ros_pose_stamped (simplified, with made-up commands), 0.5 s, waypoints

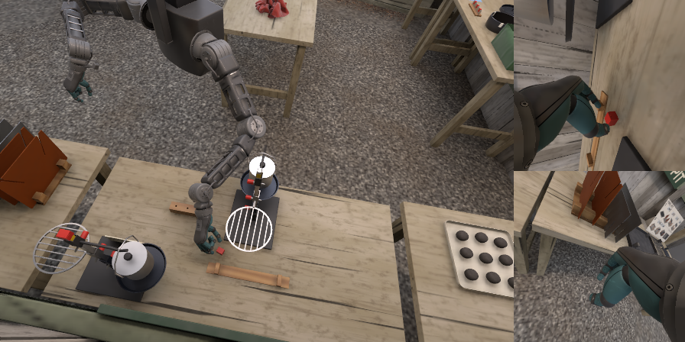R 463 -217 167, -12 -11 -99, 99 5 -12, 19, tips 15 23 124, 15 70 126, 6 43 74, -10 40 66. L 525 703 44, -14 66 -74, -98 -21 0, 23, tips 15 -20 124, 15 -73 125, 6 -43 74, -10 -40 66. Base. Camera 686 970 1063, -44 -31 -84, -66 75 7
right_pose: {position: {x: 0.4631, y: -0.2165, z: 0.1666}, orientation: {x: -0.684, y: -0.725, z: 0.080, w: 0.005}}
right_gripper: {position: 0.0190}
right_thumb: {thumb_x: 0.0152, thumb_y: 0.0227, thumb_z: 0.1243}
right_index: {index_x: 0.0154, index_y: 0.0702, index_z: 0.1258}
right_middle: {middle_x: 0.0061, middle_y: 0.0432, middle_z: 0.0741}
right_ring: {ring_x: -0.0100, ring_y: 0.0400, ring_z: 0.0659}
left_pose: {position: {x: 0.5253, y: 0.7032, z: 0.0443}, orientation: {x: -0.727, y: 0.584, z: 0.280, w: 0.227}}
left_gripper: {position: 0.0232}
left_thumb: {thumb_x: 0.0151, thumb_y: -0.0202, thumb_z: 0.1241}
left_index: {index_x: 0.0152, index_y: -0.0735, index_z: 0.1254}
left_middle: {middle_x: 0.0062, middle_y: -0.0434, middle_z: 0.0740}
left_ring: {ring_x: -0.0100, ring_y: -0.0404, ring_z: 0.0660}
base: {forward: 0.0000, left: 0.0000, turn_left: 0.000}

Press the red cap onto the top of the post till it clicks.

right_pose: {position: {x: 0.4629, y: -0.2166, z: 0.1665}, orientation: {x: -0.684, y: -0.725, z: 0.080, w: 0.005}}
right_gripper: {position: 0.0189}
right_thumb: {thumb_x: 0.0150, thumb_y: 0.0228, thumb_z: 0.1243}
right_index: {index_x: 0.0152, index_y: 0.0699, index_z: 0.1258}
right_middle: {middle_x: 0.0060, middle_y: 0.0432, middle_z: 0.0742}
right_ring: {ring_x: -0.0100, ring_y: 0.0401, ring_z: 0.0655}
left_pose: {position: {x: 0.5213, y: 0.7171, z: 0.0180}, orientation: {x: -0.727, y: 0.585, z: 0.279, w: 0.226}}
left_gripper: {position: 0.0234}
left_thumb: {thumb_x: 0.0155, thumb_y: -0.0200, thumb_z: 0.1241}
left_index: {index_x: 0.0151, index_y: -0.0736, index_z: 0.1254}
left_middle: {middle_x: 0.0062, middle_y: -0.0434, middle_z: 0.0741}
left_ring: {ring_x: -0.0100, ring_y: -0.0405, ring_z: 0.0663}
